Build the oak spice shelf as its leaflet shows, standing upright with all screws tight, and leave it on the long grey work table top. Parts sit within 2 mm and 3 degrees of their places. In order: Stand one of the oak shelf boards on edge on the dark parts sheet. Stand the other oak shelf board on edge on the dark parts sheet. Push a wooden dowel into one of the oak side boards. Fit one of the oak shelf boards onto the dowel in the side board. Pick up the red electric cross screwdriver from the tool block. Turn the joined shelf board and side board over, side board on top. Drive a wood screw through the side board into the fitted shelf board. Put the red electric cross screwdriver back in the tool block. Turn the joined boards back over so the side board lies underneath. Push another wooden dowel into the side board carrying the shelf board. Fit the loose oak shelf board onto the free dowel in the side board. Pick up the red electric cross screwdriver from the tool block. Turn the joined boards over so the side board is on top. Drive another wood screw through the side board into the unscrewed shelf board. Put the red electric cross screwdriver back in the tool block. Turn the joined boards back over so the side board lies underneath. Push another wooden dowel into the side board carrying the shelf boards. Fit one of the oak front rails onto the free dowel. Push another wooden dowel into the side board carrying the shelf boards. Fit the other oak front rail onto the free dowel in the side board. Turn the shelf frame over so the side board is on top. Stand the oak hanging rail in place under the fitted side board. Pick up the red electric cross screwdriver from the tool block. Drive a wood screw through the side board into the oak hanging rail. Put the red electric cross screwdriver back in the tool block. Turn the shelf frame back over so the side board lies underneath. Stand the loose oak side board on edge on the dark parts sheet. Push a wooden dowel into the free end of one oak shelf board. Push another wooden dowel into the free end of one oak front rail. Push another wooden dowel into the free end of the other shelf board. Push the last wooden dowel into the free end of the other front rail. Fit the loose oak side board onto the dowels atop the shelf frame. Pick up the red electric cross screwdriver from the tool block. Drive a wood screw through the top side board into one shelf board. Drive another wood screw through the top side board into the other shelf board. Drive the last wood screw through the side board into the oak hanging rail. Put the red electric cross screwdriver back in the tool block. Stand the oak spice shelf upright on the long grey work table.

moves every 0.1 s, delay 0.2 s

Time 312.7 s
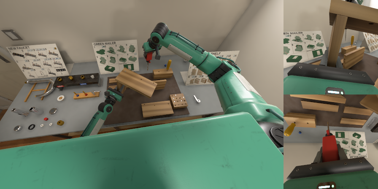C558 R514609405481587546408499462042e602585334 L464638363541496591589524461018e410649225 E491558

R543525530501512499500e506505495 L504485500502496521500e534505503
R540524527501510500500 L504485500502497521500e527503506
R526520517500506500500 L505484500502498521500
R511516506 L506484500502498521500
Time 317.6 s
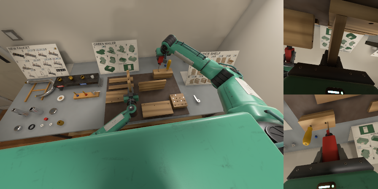C558 R540630425493587549401500486042e606590329 L476658367486511598401501486018e416648249 E491558

R505504504502500500500
R505506504502500500500
R503506502
R501506500
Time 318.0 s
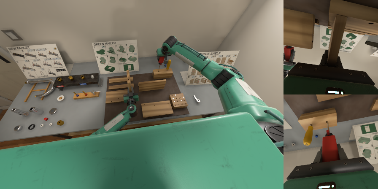C558 R542632426493586551401500486042e607591328 L476658367486511598401501486018e416648249 E491558

R499506499
R498505499
R499503498
R499501498
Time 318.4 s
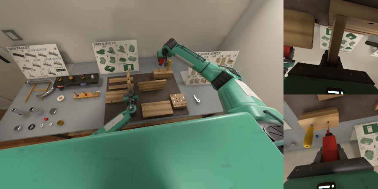C558 R543636427493585552401500486042e607593328 L476658367486511598401501486018e416648249 E491558

hold
hold
R499502499
R499507498
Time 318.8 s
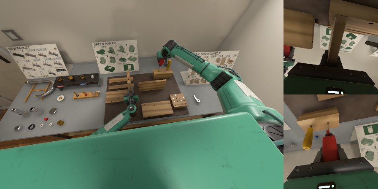C558 R543637427493585553401500486042e607593327 L476658367486511598401501486018e416648249 E491558

R499517498
R499527498
R500525500
R499516499499500500500 L499501499499500499500
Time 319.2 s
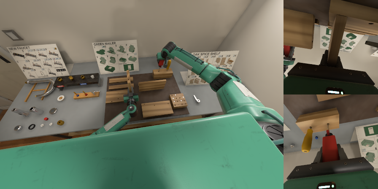C558 R543642428493584553401500486042e606595327 L476658367486511598401501486018e416648250 E491558

R499510498
R499506497
R499503498
R499503498500500500533
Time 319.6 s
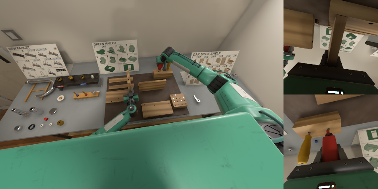C558 R543649427493585553401500486042e605598326 L476658367486510599401501486018e416648249 E491558

hold
hold
hold
hold
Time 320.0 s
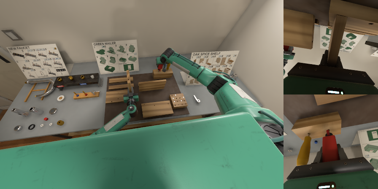C558 R543650427493585553401500486042e605599325 L476659367486510598401501486018e416648249 E491558

hold
hold
hold
R500489493e505494501 L499501499499500499532
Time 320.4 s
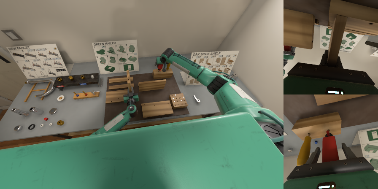C558 R543650427493585553401500486075e605599325 L476659367486510598401501486018e416648249 E491558

R501477486
R502464478
R504458471
R508463465
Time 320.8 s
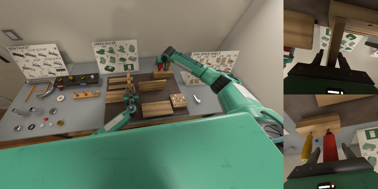C558 R543644423493585553401500486075e608597325 L476659367486511598401502486050e416648249 E491558

R511475461500499499460 L499499497
R515493460501492495460e530491480 L500498490
R517507460502483489460e532490477 L502497481
R518512461503474484469 L504496468
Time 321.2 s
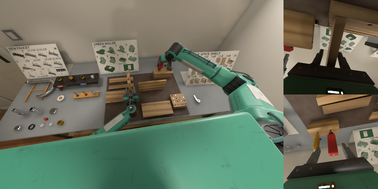C558 R547631409493584553401501485062e619593319 L476659366486511598401502486050e416648249 E491558

R516512463504469480500 L505495459
R515511465505468479500 L507494456499501501500e494502475
R514511466505468479500 L510494459497501503500e497501480
R515511467504468478500 L516494469490502508500e506502488
